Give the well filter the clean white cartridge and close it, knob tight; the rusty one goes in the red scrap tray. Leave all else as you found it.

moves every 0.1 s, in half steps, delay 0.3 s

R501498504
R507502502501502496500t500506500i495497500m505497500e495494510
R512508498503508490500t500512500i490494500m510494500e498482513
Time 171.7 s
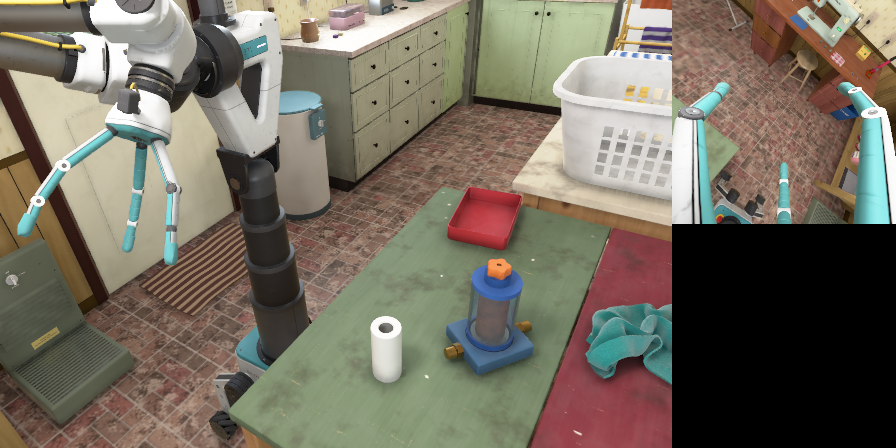C534 R422589375475573437407499536175t500404700i583548700m417548700e353522414

R516508496504508488500t500511500i490494500m510494500e502478516
Rt500511500i491495500m509495500
Rt500511500i490495500m510495500
Rt500511500i491495500m509495500
Rt500511500i491495500m509495500
Rt500511500i491494500m509494500
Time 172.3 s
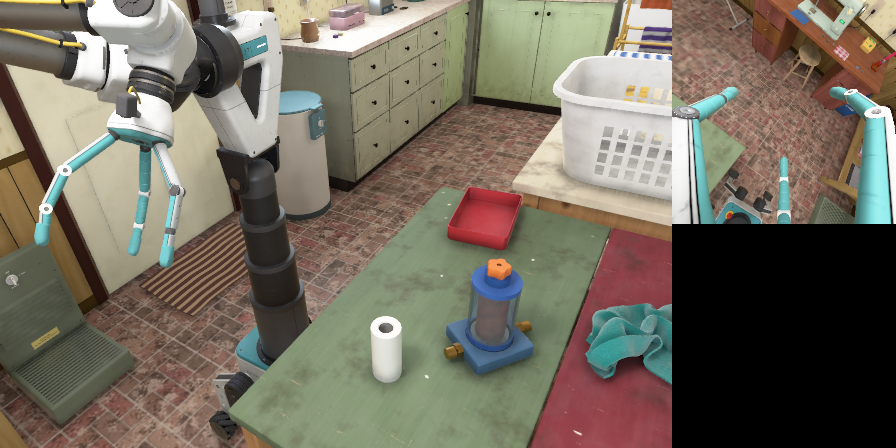C534 R423591375476576439408503540150t500418700i571541700m429541700e354519415

Rt500511500i491494500m509494500
Rt500511500i490494500m510494500
R502496506t500511500i490495500m510495500
Rt500511500i490495500m510495500
Rt500512500i490494500m510494500
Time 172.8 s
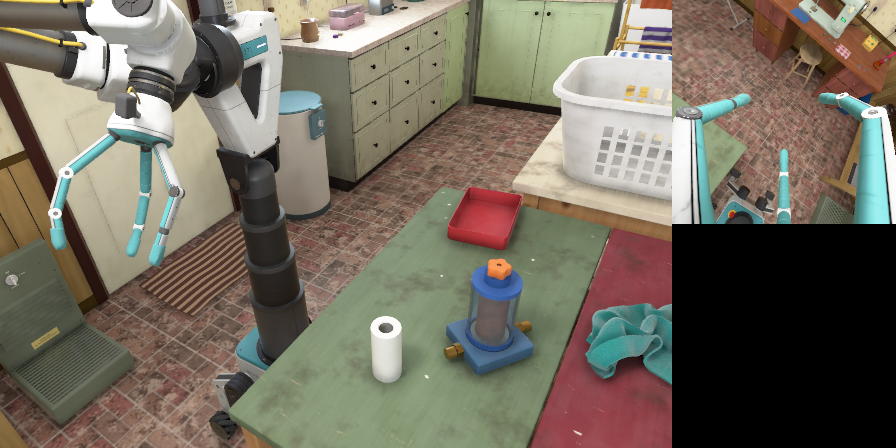C534 R424591375477576439408504540113t500438700i555531700m445531700e354518416

R504496505t500512500i490494500m510494500
R504496505500502500500t500505500i490494500m510494500
Rt500505500i496497500m504497500
R501498504t500504499i497498499m503498499
Rt500502500i498499500m502499500
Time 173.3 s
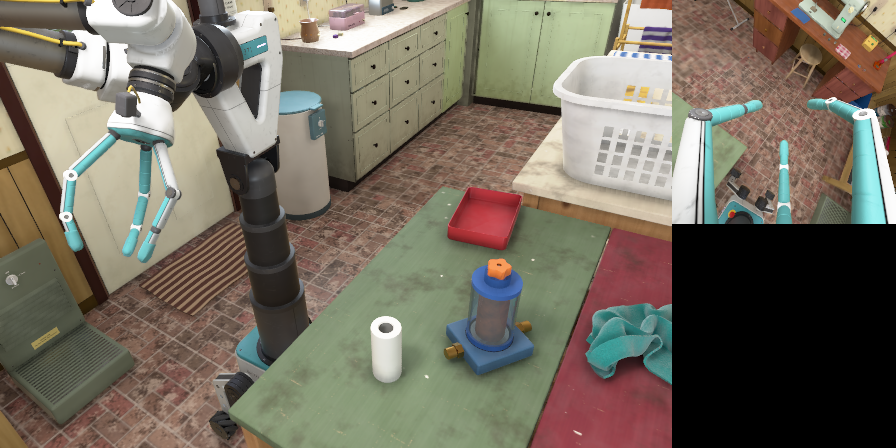C534 R424591375477576439408504540075t500458700i539522700m461522700e354518416

R501500504499500498500
R506502500501502496500
R512506498503506490500t500501500
R517510494505510485500e493528488
R524516491507516478500e494540479
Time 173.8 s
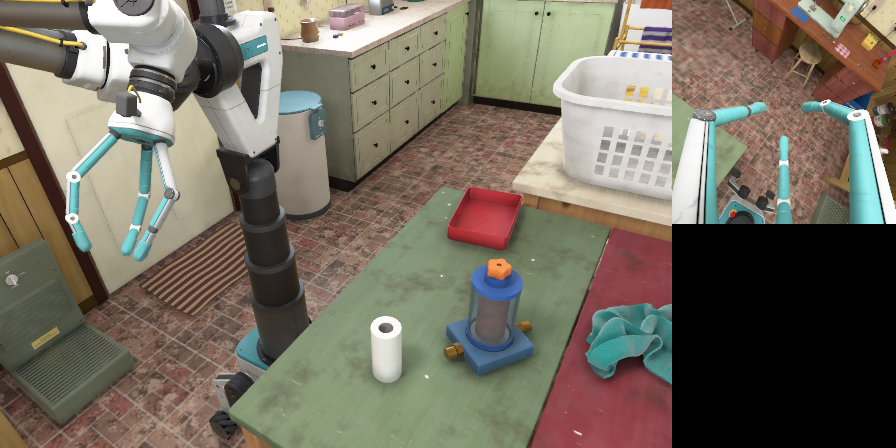C534 R424591375477576440409504540062t500462700i532519700m468519700e354518415

R532522488508520474500e495552470
R539528486510526469500e500560464
R547534483513530466500e504568458
R557540481518534462500e510578452
R567546480519538459500e517584447
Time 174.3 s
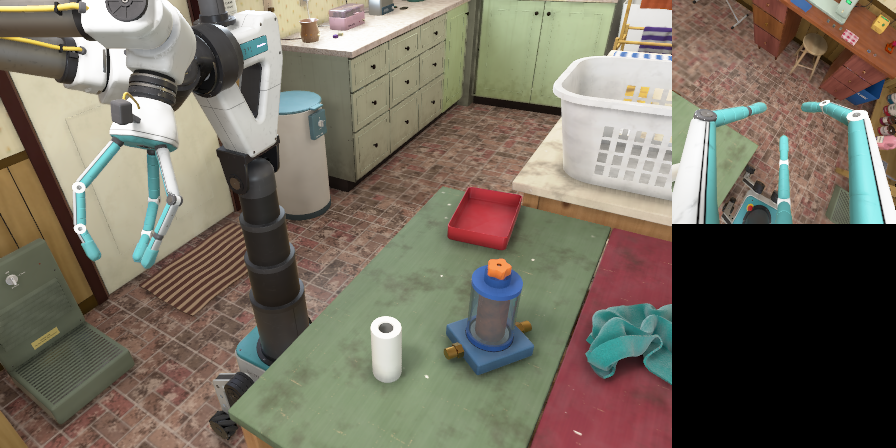C534 R427593374481580444413512547061t500463700i532518700m468518700e354524412

R578550480523542458500e528590443
R589554483526546459500e540592439
R602556487528548460500e550596437
R612558491531550461500e565592438
R623558498532552465500e576592440
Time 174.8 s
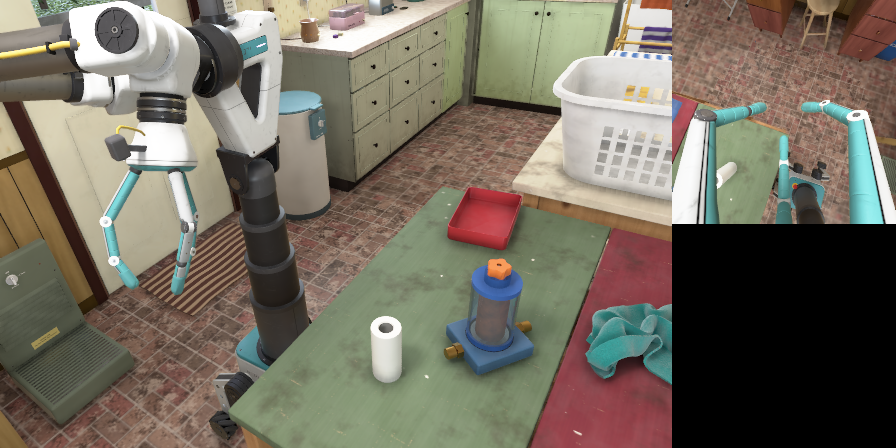C534 R439603370491590457432526568061t500463700i532518700m468518700e357540401

R634558505535552468500e590590442
R645558512535552473500
R652554521536552476500e618576449
R660550531534552483500e626560454
R666542540534552488500e637546461
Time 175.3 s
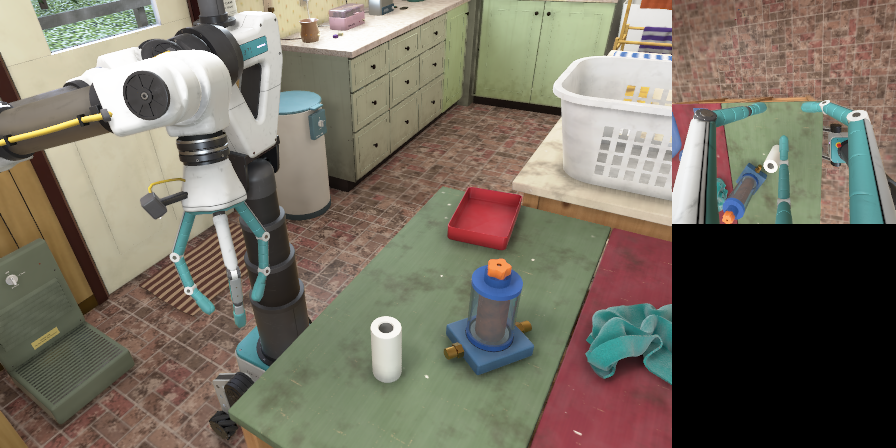C534 R462615370504598479466521592061t500463700i532518700m468518700e372560387

R671536551531550493500e650538467
R670530558529548498500e658532477
R665524568524546502500e659522487
R661516574519544506500e661514497
R654512578516544509500e660500506
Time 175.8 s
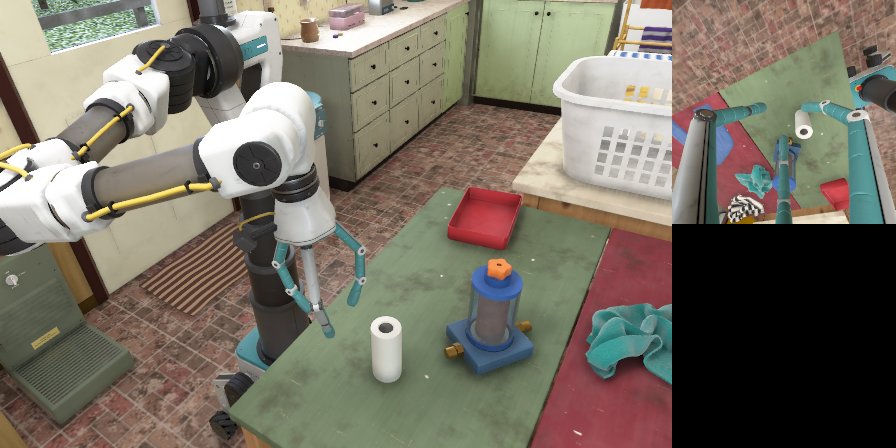C534 R494625376512599500502499600061t500463700i532518700m468518700e399574378

R646506581510542511500e657492516
R638500582506540511500e647484523
R627494582502538512500e639474531
R616490579498536511500e633468537
R606486576495534510500e621464541
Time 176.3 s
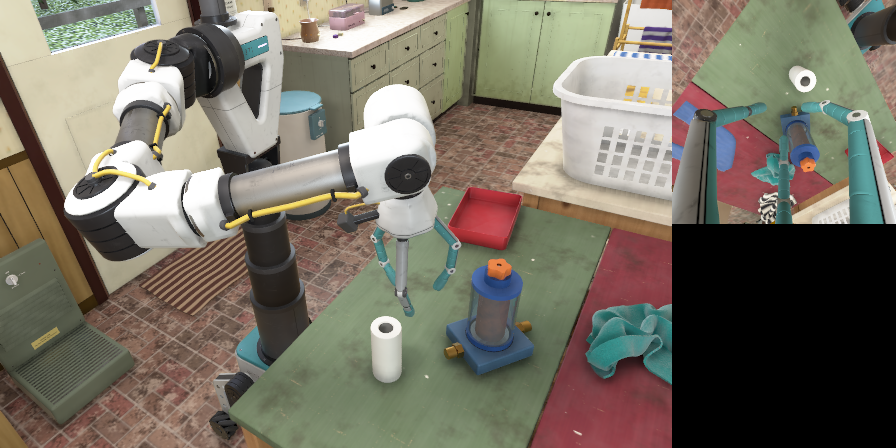C534 R526630391509599512533486593061t500463700i532518700m468518700e432576377

R596484572493532509500e607466544
R583482566492530507500e599462545
R572482559491528505500e581464543
R561484552489526506500e571468542
R553484547491522503500e566470540
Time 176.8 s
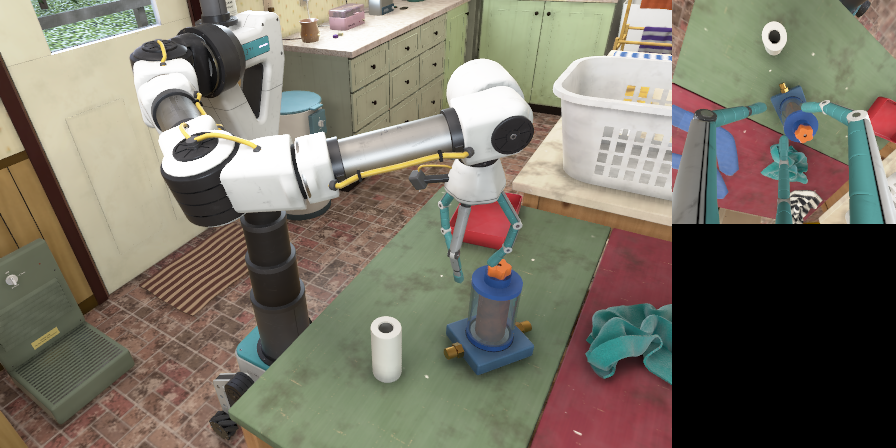C534 R549628406503599510556490582061t500463700i532518700m468518700e459570385

R544486539491518503500e553474536
R535486532492516501500e542480529
R526486525494512500500e532484523
R515490518496508499500
hold
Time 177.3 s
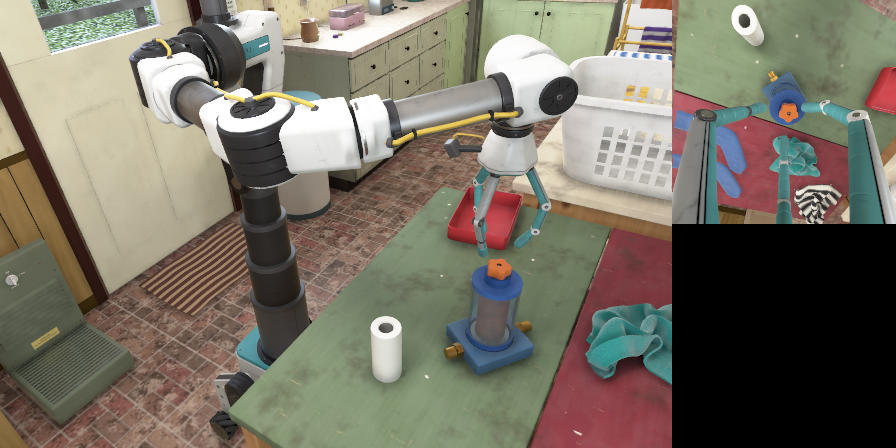C534 R561626415500600503569498572061t500463700i532518700m468518700e474563394

hold
hold
hold
hold
hold
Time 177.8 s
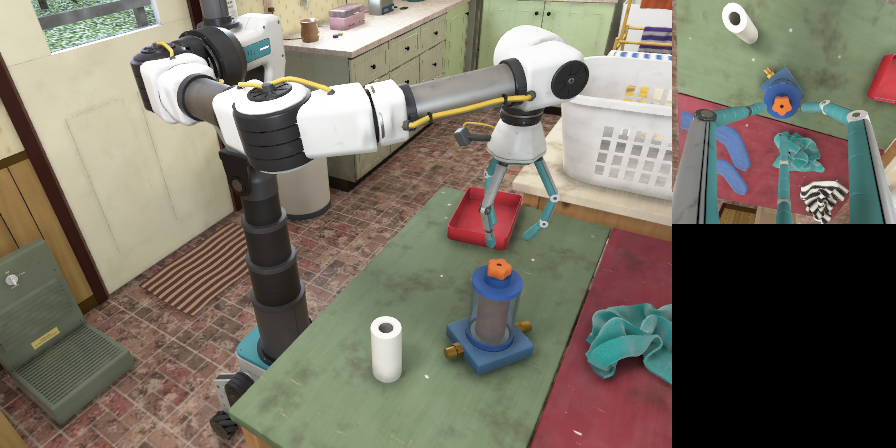C534 R565624418500600500573500568061t500463700i532518700m468518700e478561397

R497500503
hold
hold
R499498503
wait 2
R498522501t500505500i496498500m504498500
R497546499t500511498i486492497m514492497
R497572497t500502500i498499500m502499500
R499582496t500499500i502501500m498501500
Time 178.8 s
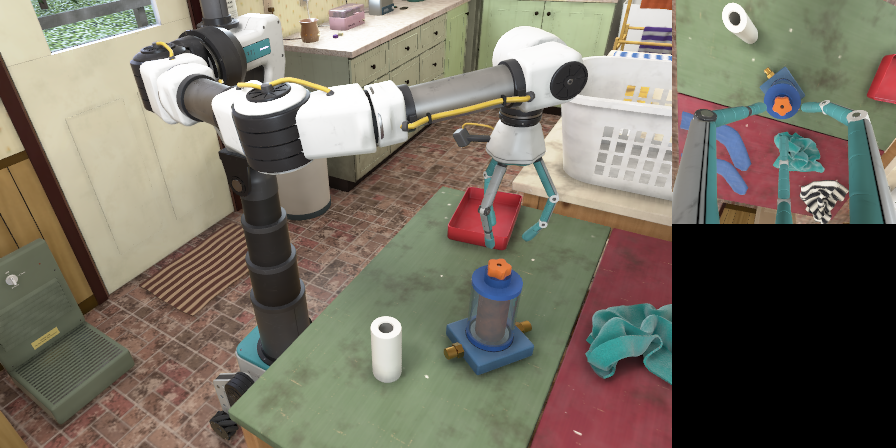C534 R564625418500600500573500568061t500463700i532518700m468518700e478561396

R500576500t500497501i505503501m495503501
R498564501
R499538503
hold
R499504504
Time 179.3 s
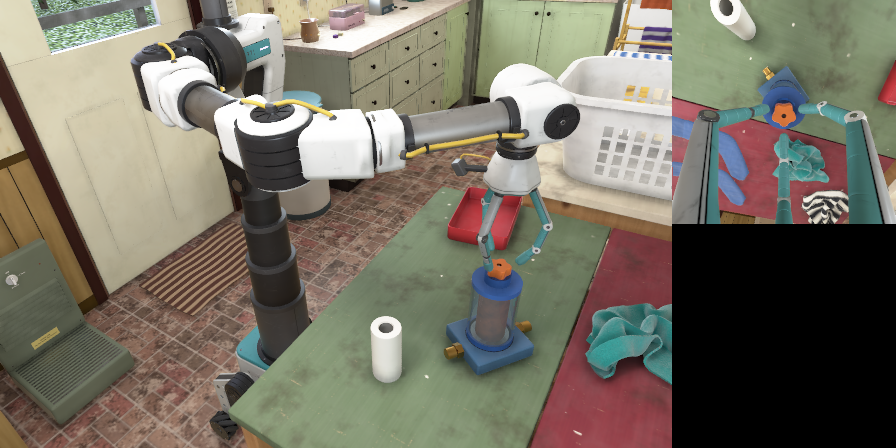C534 R564638417500600500573500568052t500468700i528516699m472516699e478567396

hold
hold
hold
R499498503
hold
hold
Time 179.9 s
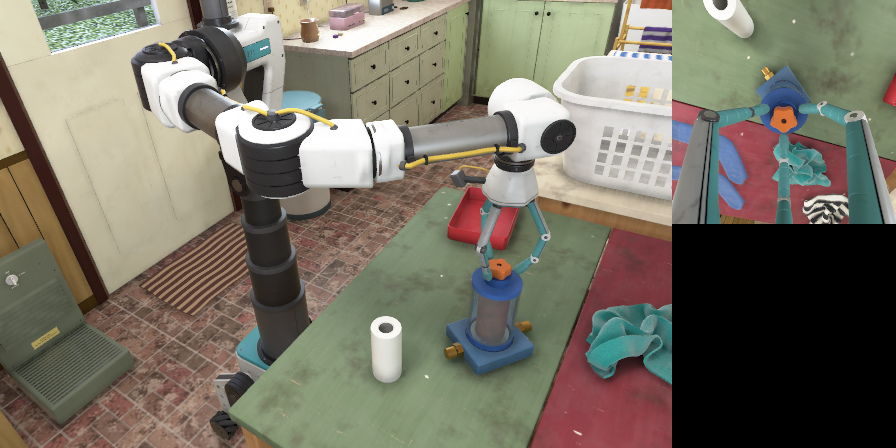C534 R564642417500600500573500568052t500467700i528516699m472516699e477569396

R499498503500498500500t500505500i496498500m504498500
R499498503500496500500
R499498503500492500500t500505500i496498500m504498500
R501496502500490500500t500505500i496498500m504498500
R499496503500486500500t500505500i496498500m504498500
R499496504500478500500t500505500i496498500m504498500
R499496504500466500500t500501500i496497500m499500500
R499498504500448500500t500506498i494496498m507496498
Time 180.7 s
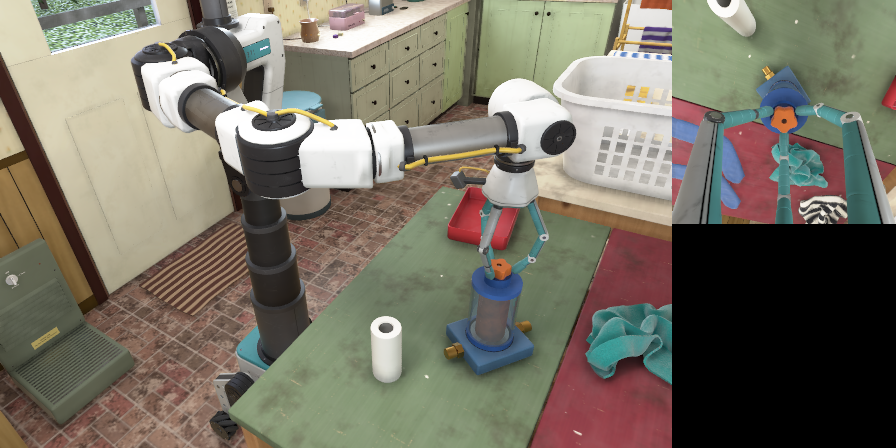C534 R564642417500600500570500571039t500475700i522513699m477514699e477569396

R499498504500418500500t500516495i483489494m520489494
R501498502500390500500t500520493i480487492m524487491
R501496502499368498500m522487492
R499496504499358498500t500518494
R499496504499356498500
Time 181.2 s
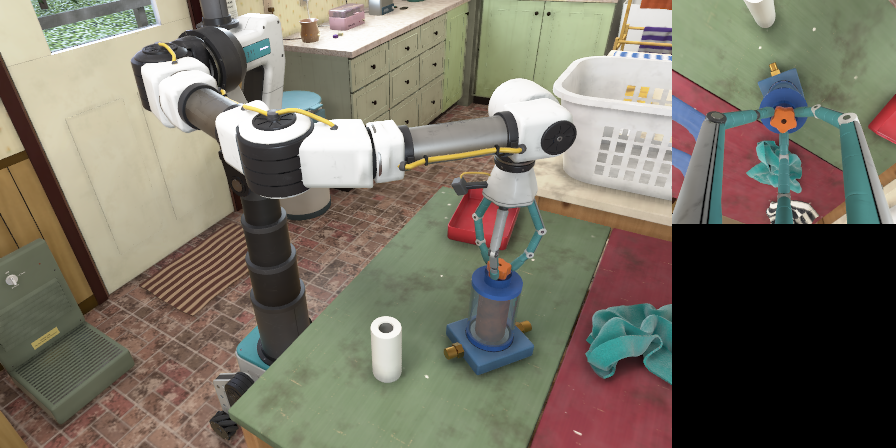C534 R564642417500600501543500590034t500477699i519512699m479513699e477569396

R499496504500354500500t500520494i477486491m524484491
R499496504500354500500t500523493i475484490m527483489
R499496504500354500500t500518495i481488493m521486492
R499496504499354498500t500520493i478486491m524484490
R498496505499354498500t500523493i475484490m527483489
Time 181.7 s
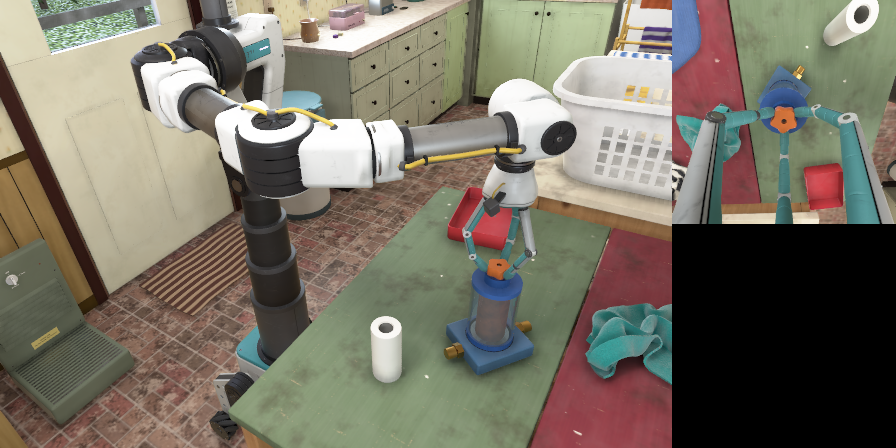C534 R564642417500600501451500587033t500478699i519512699m479513699e477569396

R498496505499354498500t500525491i472483488m530481487
R498496505500354500500
R498496505500356500500
R498496505500356500500
R498494505500354500500
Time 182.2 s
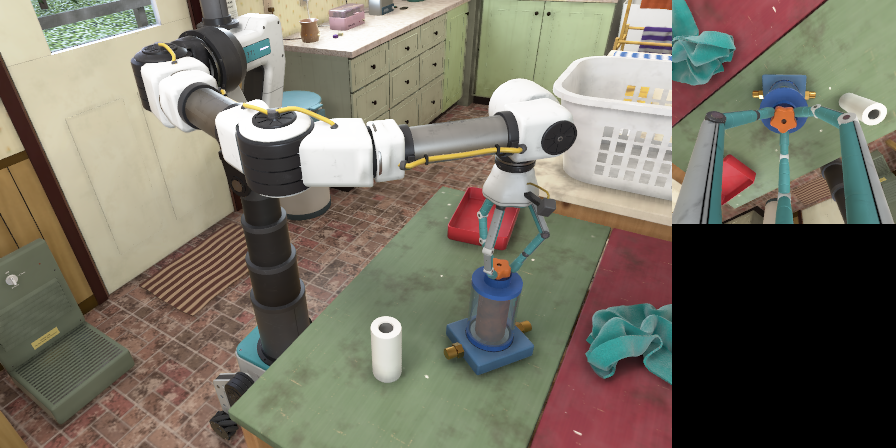C534 R565642417500600500400500507033t500477699i519511699m479513699e477569396

R498494505500354500500
R497496503500354500500m529480488
R497496503500354500500
R497496503500354500500
R497494503500354500500
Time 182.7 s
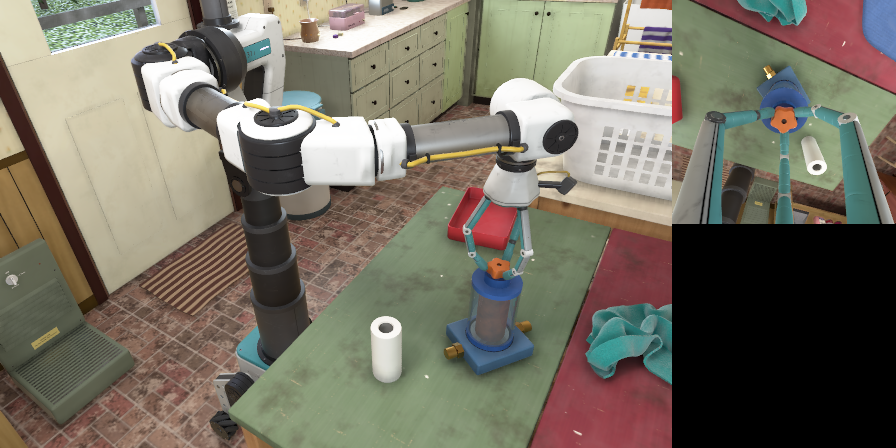C534 R565642417500600500440500420033t500478699i519512699m480513699e478568396

R496494501500354500500
R496496501500356500500t500524492i472482488m529479487
R496496501502356499500
R496496501500356500500
R498496501500354500500
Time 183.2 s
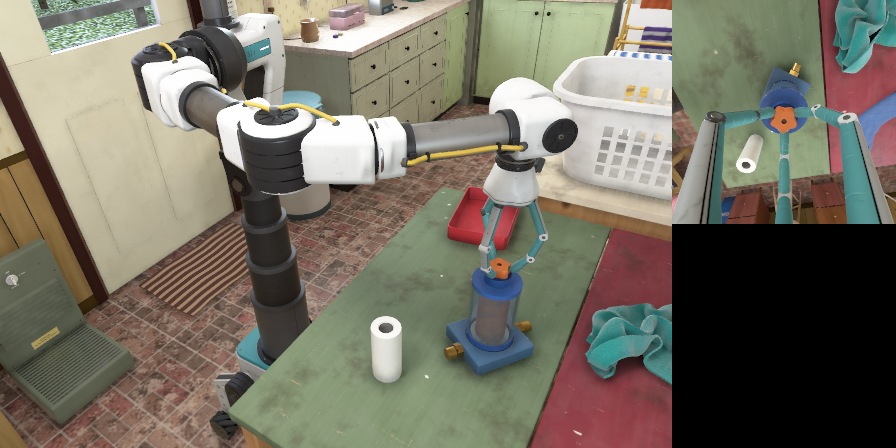C534 R565642417500600500534500406033t500478699i519512699m479513699e478568396

R498494501500362500500
R498496501500398500500
hold
R498496501500476500500
hold
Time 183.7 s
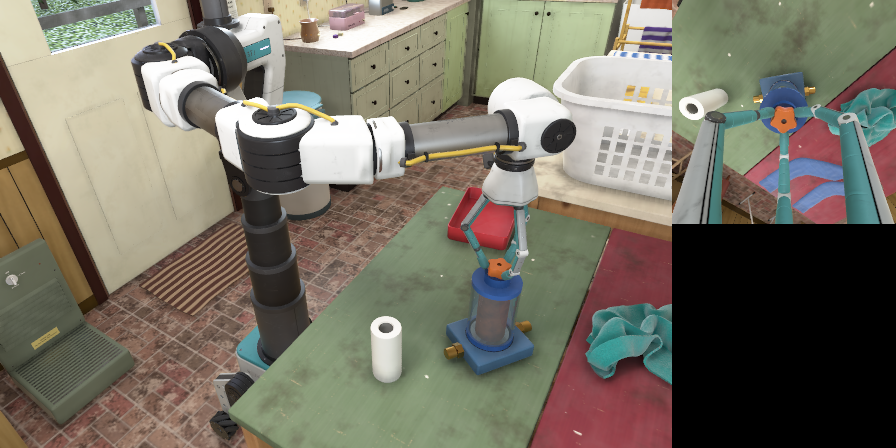C534 R564642417500600500597500475033t500478699i519512699m479512699e477568396

hold
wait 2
R499496503500506500500t500512497i485491495m515489495
R499496503500510500500t500499500i500500501m500500501
R499496503500516500500i501500500m499500500
R499496503498522501500t500499500i501501500m499500500
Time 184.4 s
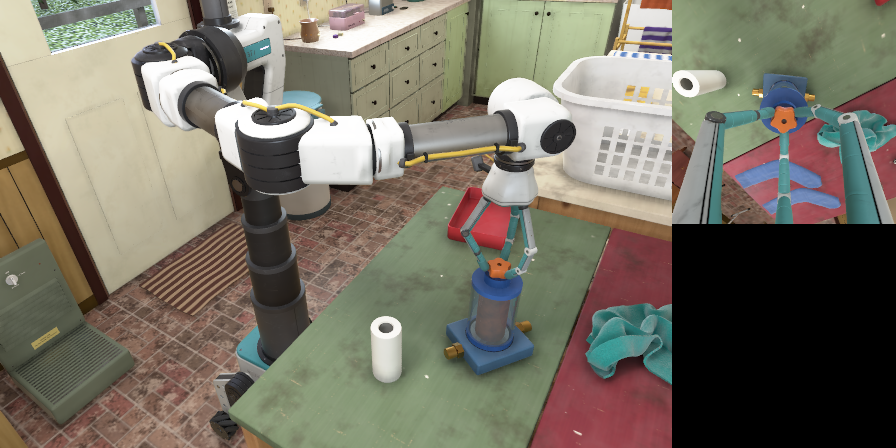C534 R564642417500600500600500492033t500478699i519512699m479513699e477568396

R499496503498536501500t500499499i501501499m498500499
R499498503498552501500t500498500m498500500
R499498503500586500500t500497500i502502500m497501500
R499498503500616500500i502502500m498501500
R499498503500638500500m499501500e503498501
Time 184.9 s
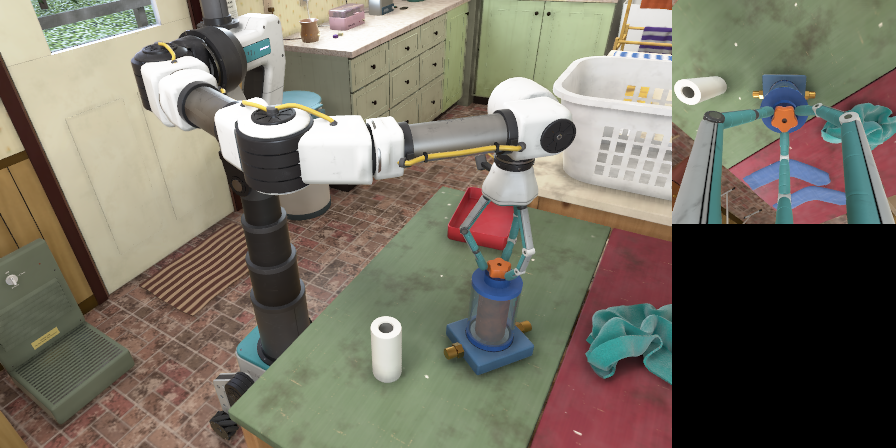C534 R564642417500600500598500481039t500475699i522513699m477514699e477568396

R499498504500648500500t500499500i501501500
R501496504500652500500t500498500i501500500m499500500
R499498504500654500500
R499498503500654500500i501500500
R499498503500654500500
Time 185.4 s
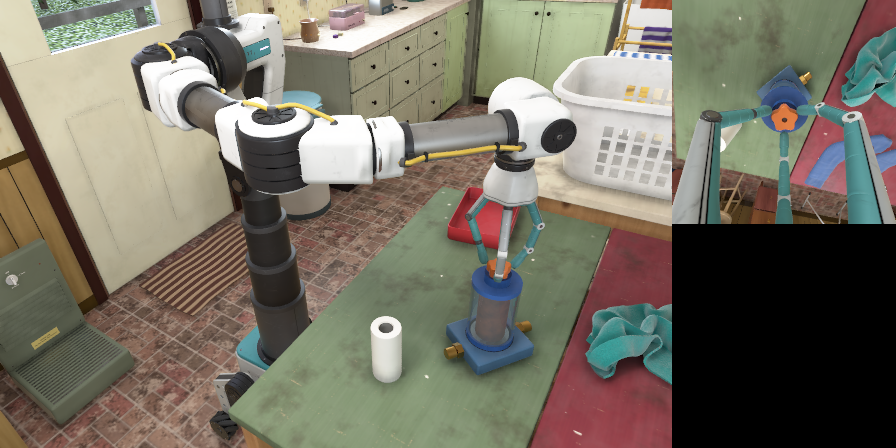C534 R564642417500600500559500419045t500472699i525515699m475515699e477568396

R499498503500652500500
R499498504500652500500
R499498504498654501500
R499496503498654501500
R499496503498654501500
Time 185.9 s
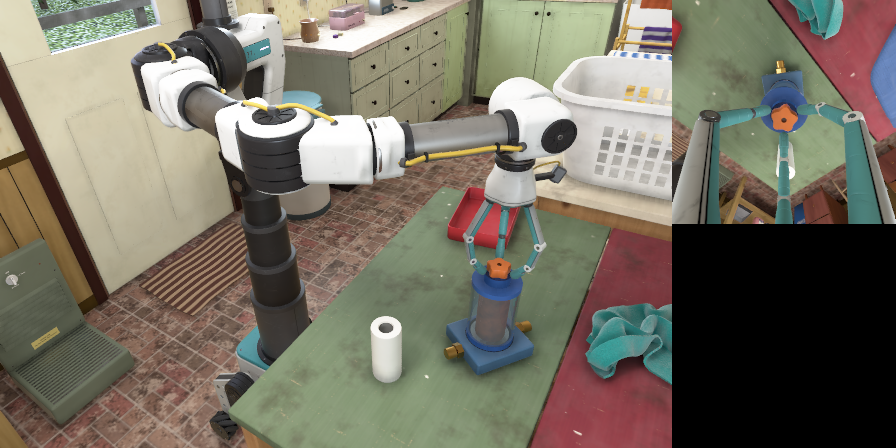C534 R564642417500600500460500408047t500470699i526515699m474515699e477568396

R499496503500654500500
R499498503500654500500
R499498504500654500500
R499498504498652501500
R499498504498652501500
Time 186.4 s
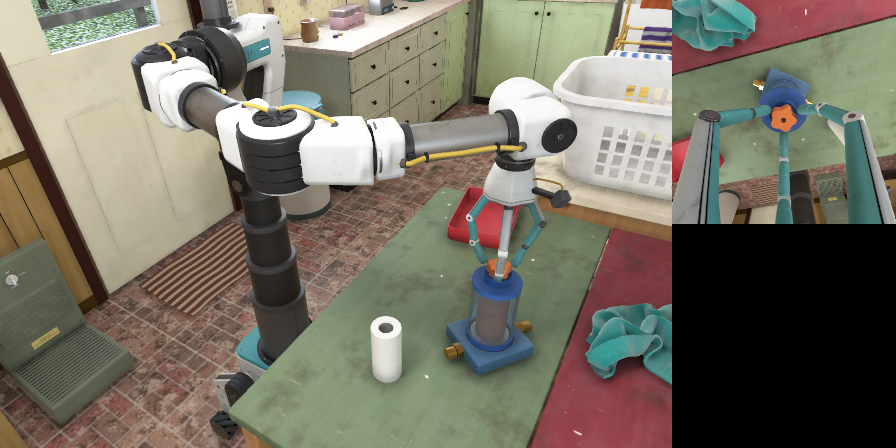C534 R564642417500600500401500489047t500470699i526515699m474515699e478569396

R499498503498652501500
R499498503500654500500e497498499
R499498503500654500500
R499496503500654500500
R499496504500654500500
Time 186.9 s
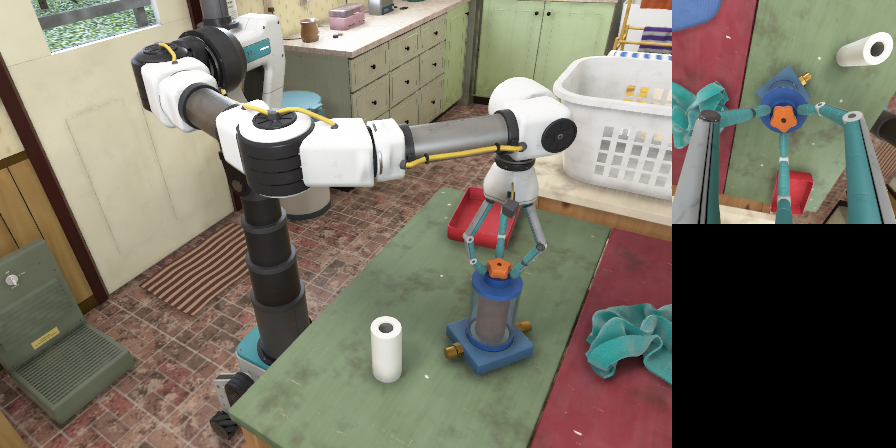C534 R564642417500600500440500580047t500470699i526515699m474515699e478569396

R499496504500654500500
R499498503500654500500
R499498503500646500500
R499498503500606500500
R499498503500562500500
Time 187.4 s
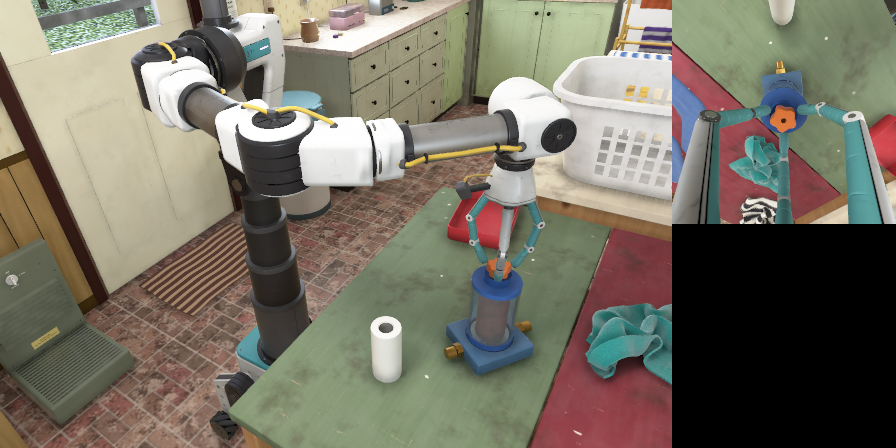C534 R564642417500600500540500592047t500470699i526515699m474515699e477569396

hold
hold
hold
hold
R499498504500496500500t500504500i496498500m504498500
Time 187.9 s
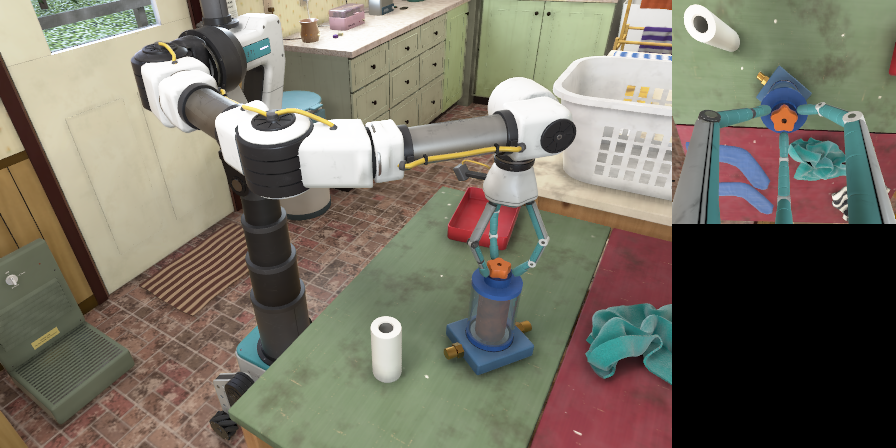C534 R564642417500600500589500546047t500470699i526515699m474515699e477569396

R499498504500490500500
R499498504500484500500i496498500m504498500
R499496503498478501500t500503500i497498500m504498500
R499496503498466501500t500503500i497498500m500501500
R499496503500448500500t500503501i501500500m499501500
R499498503500416500500t500507499i490493497m512493497
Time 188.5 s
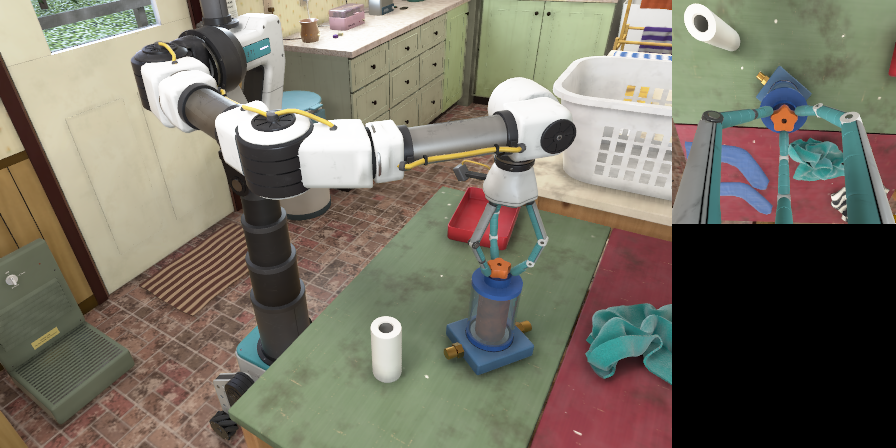C534 R564642417500600500587500549039t500474699i522513699m477513699e477570396

R501498502500384500500t500514495i481488493m521487493
R501498502500362500500m519489494
R501496502500352500500t500516494i479488492m521487492
R501496502500348500500
R499496504500346500500t500515496
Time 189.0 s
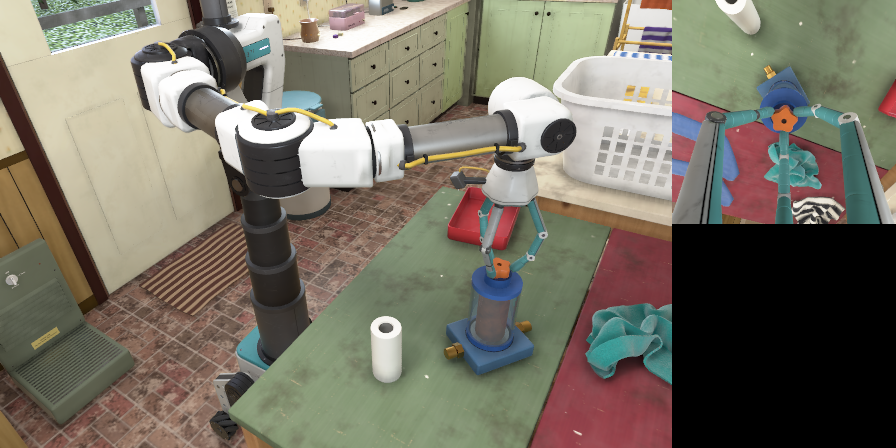C534 R564642417500600500560500580034t500477699i520511699m479513699e477569396

R499496504499346498500
R499496504499346498500t500517495i477487491m524485491
R499496504499346498500
R499496504500346500500m523485491
R499496504500346500500
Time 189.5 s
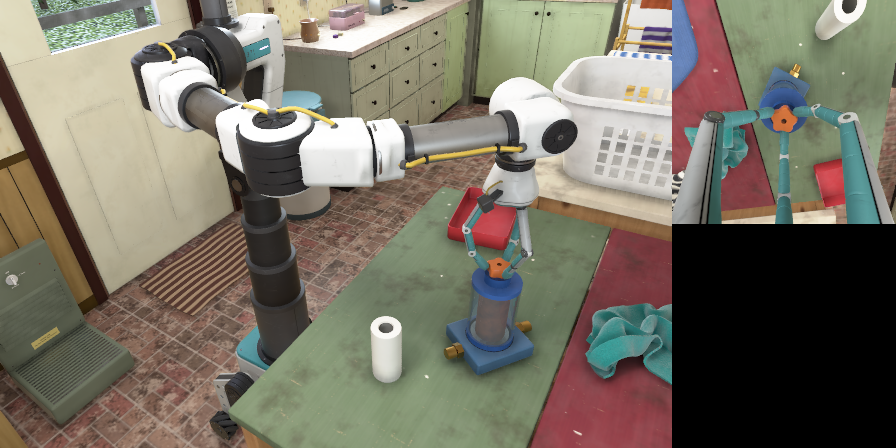C534 R564642417500600500462500593034t500477698i519511699m479512699e478569396

R499496504500346500500
R499496504500346500500t500520493i474486490m526483489
R498496505500346500500t500523492i471484488m529481487
R498496505500346500500
R498496505499346498500
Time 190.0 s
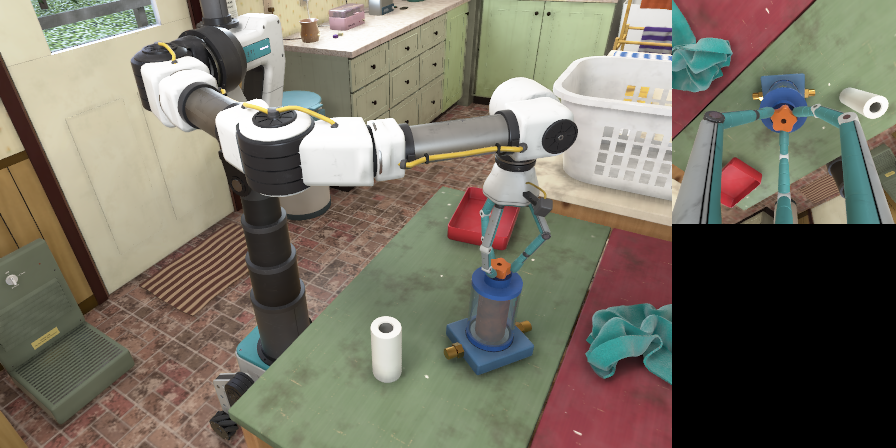C534 R564642417500600500401500514033t500477698i519511698m479512699e478569396

R498496505499346498500m529481488
R498496505500346500500
R497496503500346500500
R497496503500346500500
R497496503500348500500
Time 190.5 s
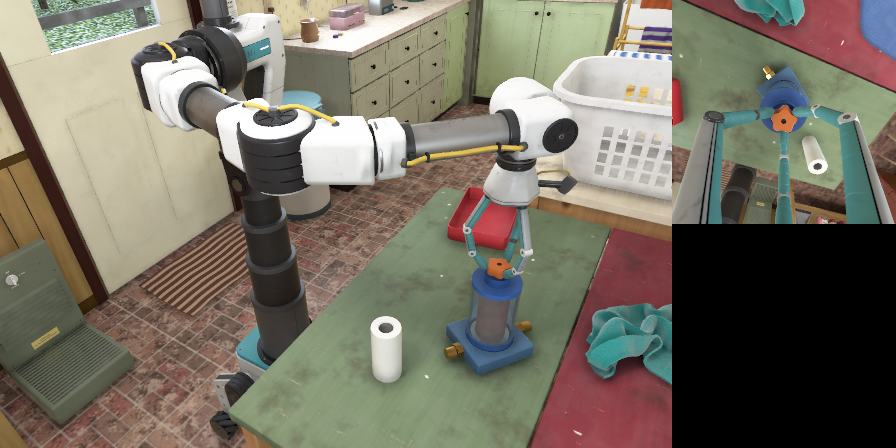C534 R565642417500600500439500421033t500477698i519511698m479512699e478568396

R497496503500348500500
R497496503500346500500
R496496501500346500500
R496496501500346500500
R496496501500354500500
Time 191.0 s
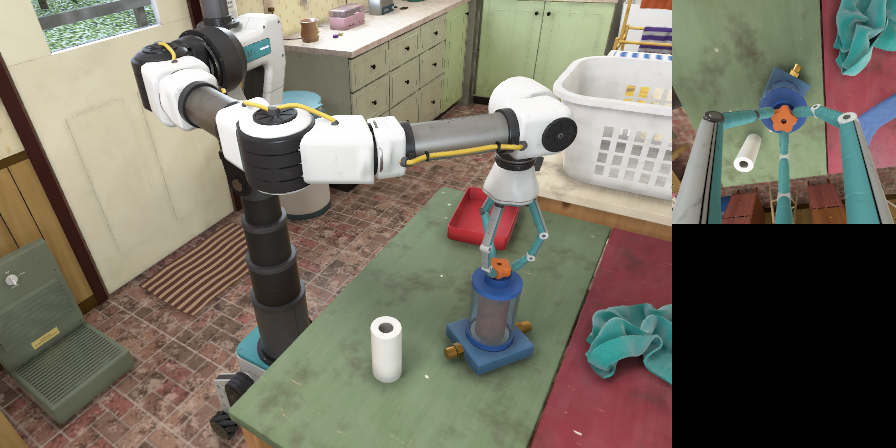C534 R565642417500600500537500407033t500477698i519511698m479512699e478568396

R498496501500394500500
R498496501501438502500t500522493m529480487
hold
hold
hold
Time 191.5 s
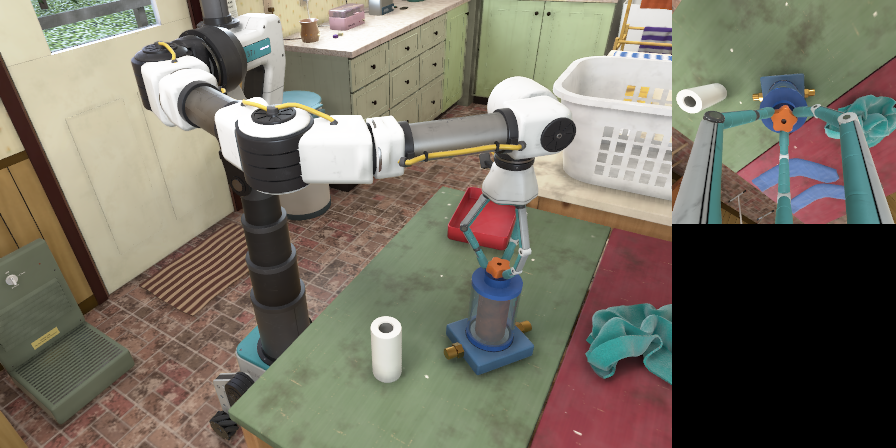C534 R564642417501600500598499481033t500477698i519511698m479512699e477568396

hold
R498496501500506500500t500511497i485491495m515489495
R498496501500510500500t500499500i500500501m500500501
R498496501500516500500i501500500m499500500
R499496503498522501500t500499500i501501500m499500500
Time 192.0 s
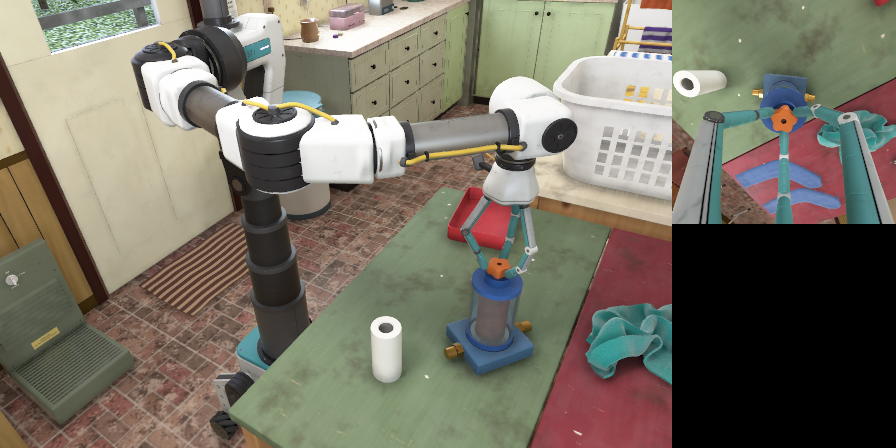C534 R564642417500600500600500492033t500477698i519511698m479512699e477568396

R499498503498536501500t500499500i500501499m498500499
R499498503498554501500t500498500i500502500m498501500
R499498503500586500500t500498500i501502500m498501500
R499498503500616500500t500499500
R499498503500638500500i500501499
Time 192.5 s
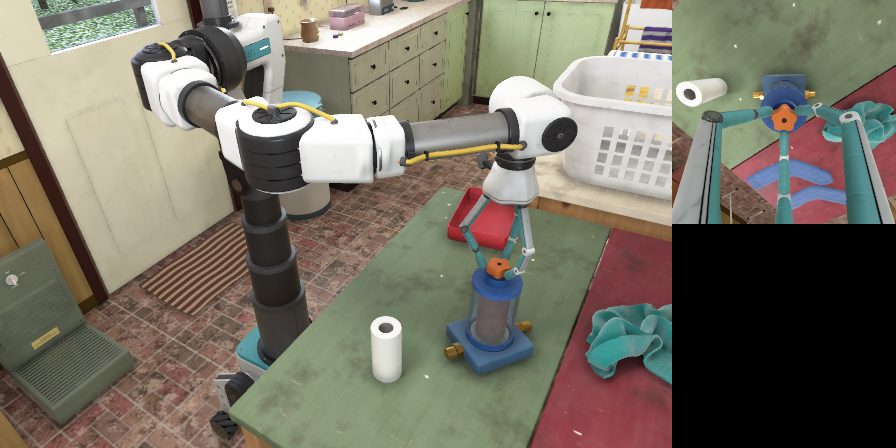C534 R564642417500600500597500478039t500474698i522512699m477514699e478568396

R499498504500648500500i501501500m499500500e500496500
R499498504500652500500t500499500i502501500
R499498504498652501500t500498501m499501500
R499498503498654501500t500498501i502501500m499501500
R499498504500654500500
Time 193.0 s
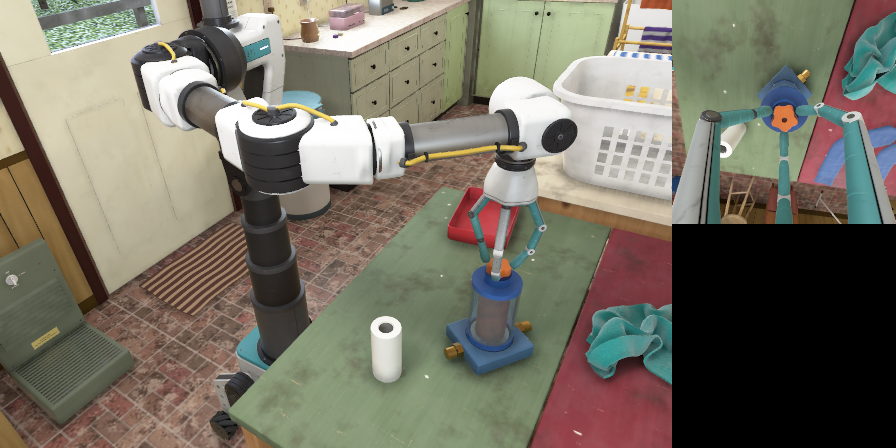C534 R564642417500600500550500414043t500473698i524514699m475514699e477568396

R499498504500654500500t500499500
R499498504500652500500
R499498503498652501500
R499498503498654501500
R499498503498654501500
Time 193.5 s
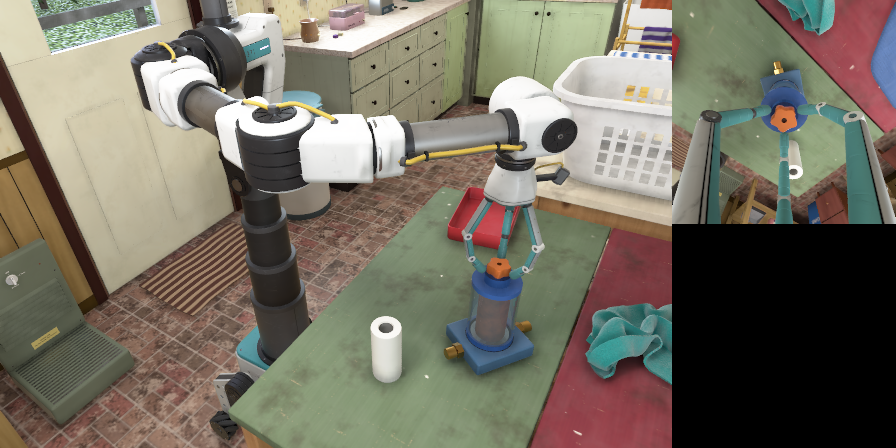C534 R564642417500600501450500413047t500470699i526515699m474515699e478567396

R499498503500654500500
R499498503500654500500
R499498503500654500500
R499496503498654501500
R499496503498652501500
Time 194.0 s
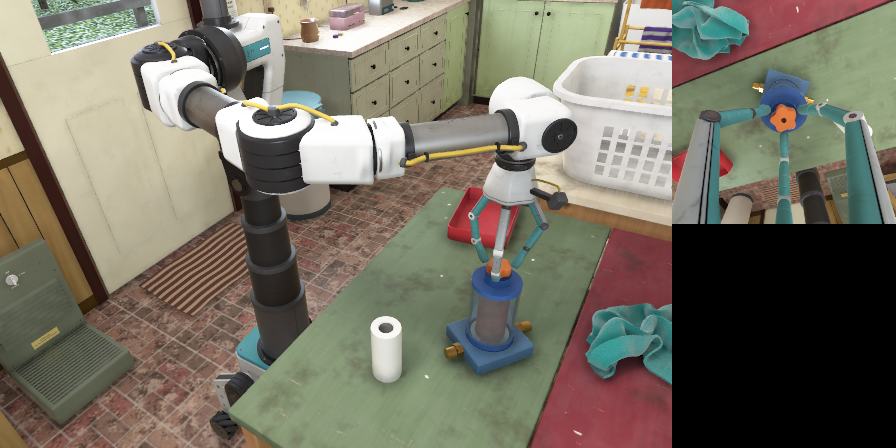C534 R564642417500600500400500499047t500470699i526515699m474515699e478568396

R499496504498652501500
R499498504500652500500
R499498504500654500500
R499498503500654500500
R499498503500654500500
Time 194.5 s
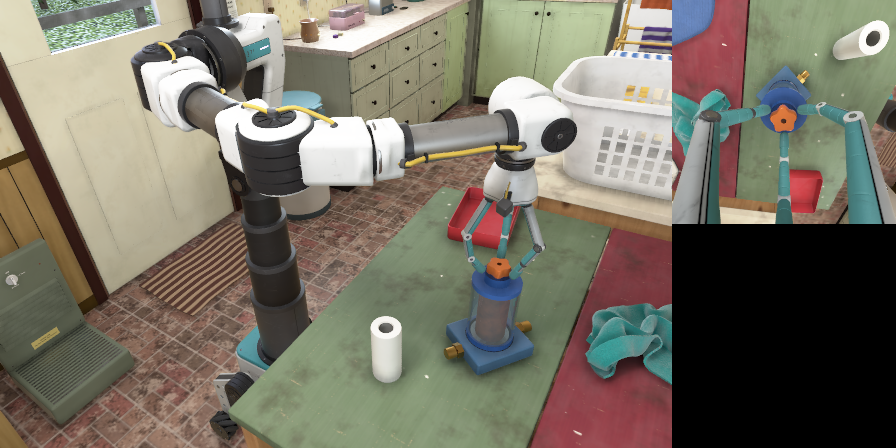C534 R564642417500600500449500586047t500470699i526515699m474515699e478569396

R499498503500654500500
R499498503500654500500
R499498503500646500500
R499498503500606500500
R499498504500562500500e500496500
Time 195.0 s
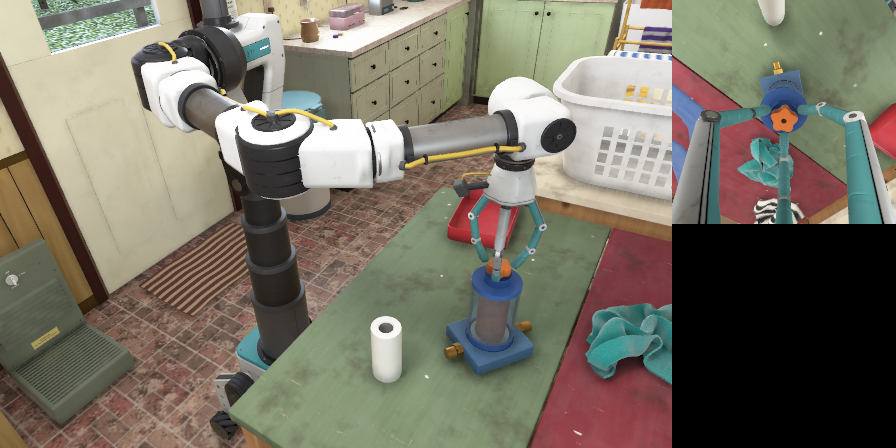C534 R564642417500600500549500587047t500470699i526515699m474515699e477570396

hold
hold
hold
hold
R499498503500496500500t500505500i497498500m504498500
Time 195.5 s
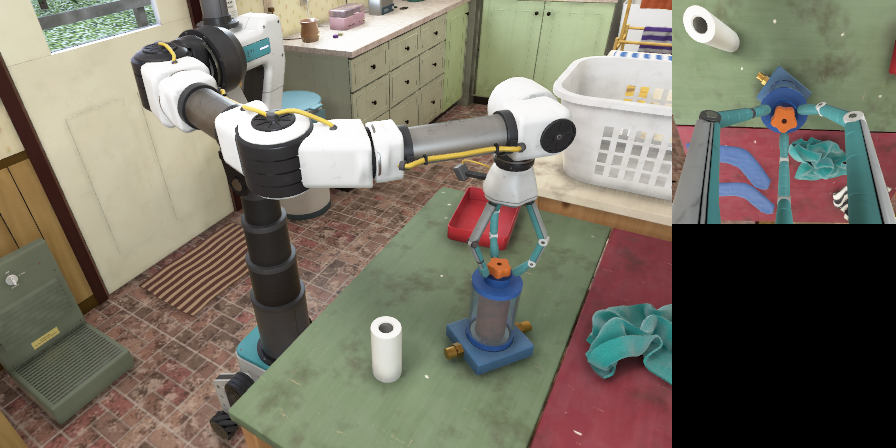C534 R564642417500600500589500546047t500470699i526515699m474515699e477569396

R499498503500490500500
R499498503500484500500t500505500i497498500m504498500
R499498503498478501500t500505500i497498500m504497500
R499498503498466501500t500499500i497498501m500499500
R499496504500448500500t500499500i497498501m499500500
R501498502500416500500t500502500i499500500m502499500
